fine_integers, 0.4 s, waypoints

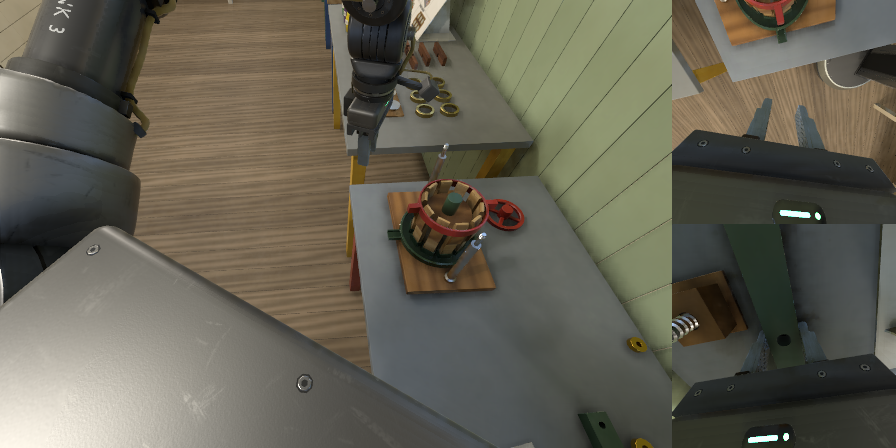R 237 -483 16, 0 -1 -100, -54 84 -1, 40. L 519 182 312, 0 -1 -100, -99 -10 0, 34. Base. Camera 114 34 683, 50 27 -82, 47 -88 0
23659,-48339,1574,-8797,30145,-89,3987,51924,18196,31183,23232,-20987,118,3376,0,0,0

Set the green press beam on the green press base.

25086,-46930,5771,-8804,30164,62,2990,51929,18207,31183,23231,-20986,119,3376,0,0,-2
